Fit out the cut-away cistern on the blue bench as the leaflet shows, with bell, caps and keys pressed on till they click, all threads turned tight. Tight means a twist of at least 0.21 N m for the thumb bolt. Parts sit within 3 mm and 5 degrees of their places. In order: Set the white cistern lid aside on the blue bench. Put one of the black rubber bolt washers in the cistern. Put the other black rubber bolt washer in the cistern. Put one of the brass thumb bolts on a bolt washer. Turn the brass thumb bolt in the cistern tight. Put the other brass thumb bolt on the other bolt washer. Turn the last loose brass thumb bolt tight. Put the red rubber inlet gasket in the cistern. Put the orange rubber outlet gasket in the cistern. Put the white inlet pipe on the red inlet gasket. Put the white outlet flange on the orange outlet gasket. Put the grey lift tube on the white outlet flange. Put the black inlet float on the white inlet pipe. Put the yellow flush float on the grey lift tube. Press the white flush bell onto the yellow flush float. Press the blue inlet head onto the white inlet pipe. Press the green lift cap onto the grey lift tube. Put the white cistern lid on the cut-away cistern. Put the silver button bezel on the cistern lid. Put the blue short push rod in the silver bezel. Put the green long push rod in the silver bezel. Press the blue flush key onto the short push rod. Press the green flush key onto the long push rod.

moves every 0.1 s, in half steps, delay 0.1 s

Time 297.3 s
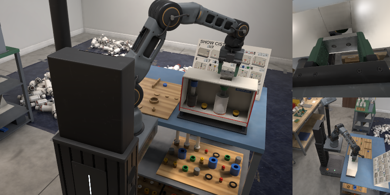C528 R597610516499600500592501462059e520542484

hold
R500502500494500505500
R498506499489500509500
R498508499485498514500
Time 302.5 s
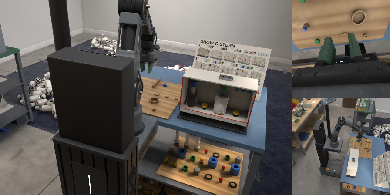C528 R504633567501600500593499463030e491538497

R408562523
R410560521
R410560521
R415560521
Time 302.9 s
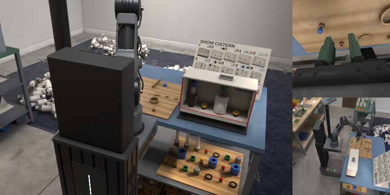C528 R485646572501600500593499463030e486542506

R441554516
R468546509
R491528503
R498510501
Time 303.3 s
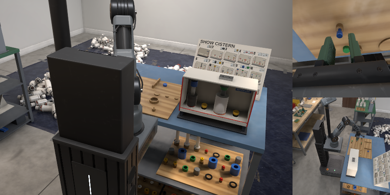C528 R472657575501600500593499463030e480547515

hold
hold
R501512502
R501524502
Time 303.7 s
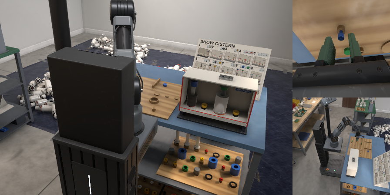C528 R472659575500600500593500463030e480548516

R501530502
R500526500
R500516500
hold
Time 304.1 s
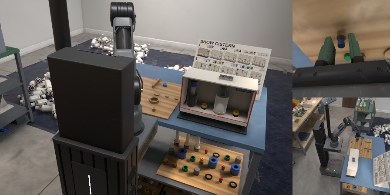C528 R472664575500600500593500463030e479551519

hold
R500500500502500501476
hold
hold
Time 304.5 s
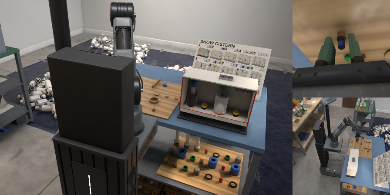C528 R472665575500600501593500463030e479551519

hold
hold
hold
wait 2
R500476500
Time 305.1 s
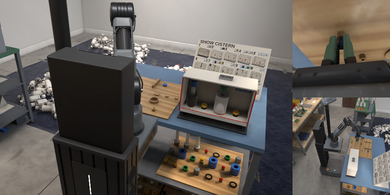C528 R472665575500600501593500463013e479551519

R504452499
R527430493
R552424486
R574424482
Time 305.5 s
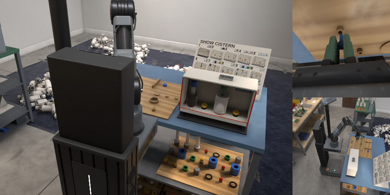C528 R474656575500600501593500463013e481547514

R583428481498500499500
R587430480
R587430480
R588430478
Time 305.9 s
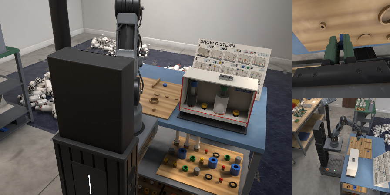C528 R490640571500600501593501463013e488540502

R587430480
R589430480
R589430480498500499500
R589430480
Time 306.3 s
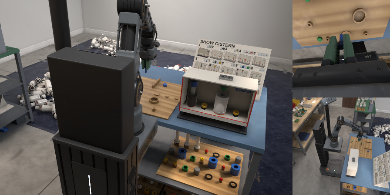C528 R508626567500600501593501463013e492537493

R590430479
R590432477
R591436475
R591446466
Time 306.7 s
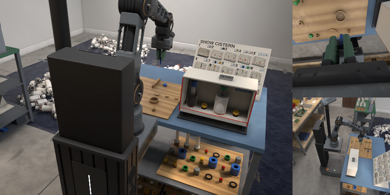C528 R527611562500600500593501463013e494535488

R593456459
R595468447
R595482440
R593492433
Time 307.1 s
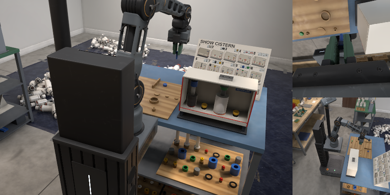C528 R546601554500600500593501463013e498535486

R591498431
R592500429498500499500
R592502429
R592502429
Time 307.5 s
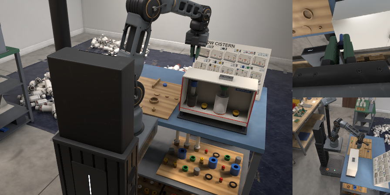C528 R565600540499600500593501463013e503536484

R590502429
R589500430
R584504435
R562516452
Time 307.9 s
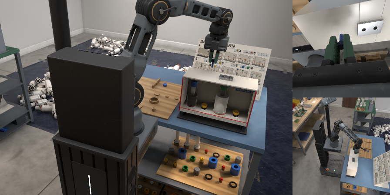C528 R584600525500600500593500463013e511538483

R538528471
R515522490
hold
hold
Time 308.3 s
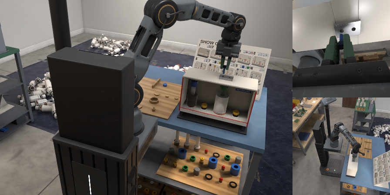C528 R593604518500600500593500463013e517540483

hold
hold
R500504500
R500508500
R500512500
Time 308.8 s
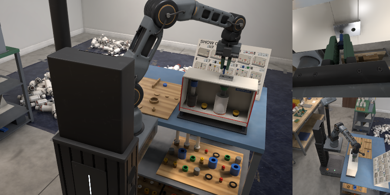C528 R593604518500600500593500463013e517540483

R502512501
R502510501
R500510500
R500510500
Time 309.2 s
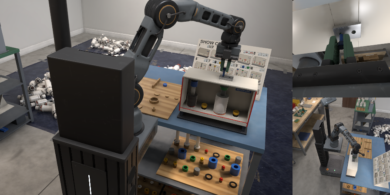C528 R593607518500600500593500463013e517541484

R500510500
R500512500
R500512500
R500510500
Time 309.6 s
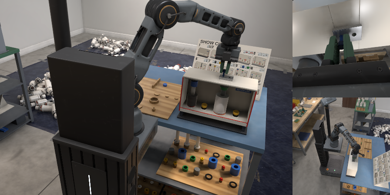C528 R593609518500600500593500463013e518541484

R500510500
R500510500
R500510500
R500510500
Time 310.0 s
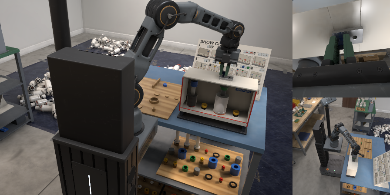C528 R593611518500600500593500463013e518541484

R500510500
R500510500
R500510500
hold
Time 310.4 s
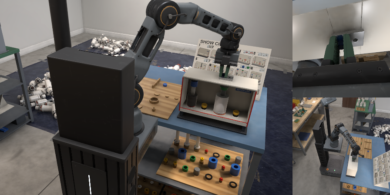C528 R593613518500600500593500463013e519541484

hold
R500502500499500502510
R500498500
R500478500
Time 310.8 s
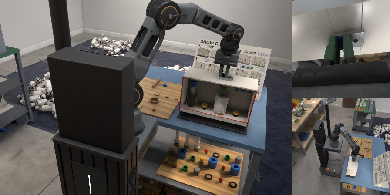C528 R593614518499600500593500463013e519541484

R493458502
R463458514500498500500
R429474529500496500500
R403488538500494500500
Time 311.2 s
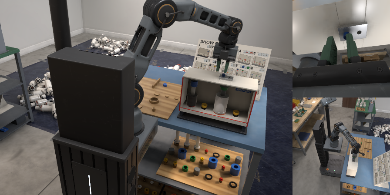C528 R589607520499600500593501464023e516540483

R399496539500494500500
R397500538500494500500
R396500540500494500500
R394500542
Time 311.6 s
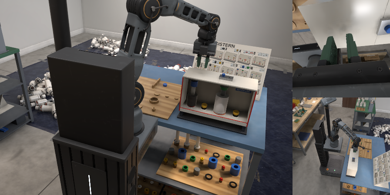C528 R567606528500600500595500468023e502535480

R396500542499494502500
R398504543499494502500
R401510546499494502508
R403522553502494501500
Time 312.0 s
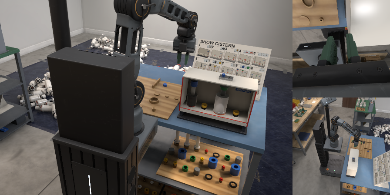C528 R546606537500600499596500471023e492533476

R410532557502494501500
R419544562499494502500
R426554566499494502500
R436562569
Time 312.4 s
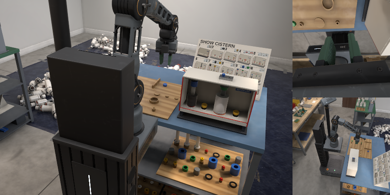C528 R528614548500600499597500476031e491533477

R438564567502496501500
R440566570502494501500
R440568570
R440568570501496502500
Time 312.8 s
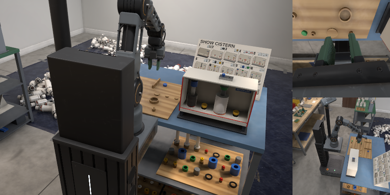C528 R515627562500600499598500479031e493536489

R439566572502494501500
R439568572500494500500
R440568570500496500500
R440566568502496501500
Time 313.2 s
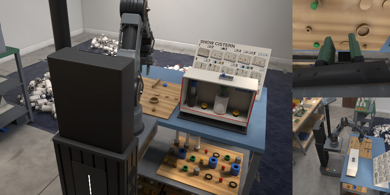C528 R502641577500600499598500482031e492542506

R443564565502496501500
R461560547502496501500
R480550525
R493528508
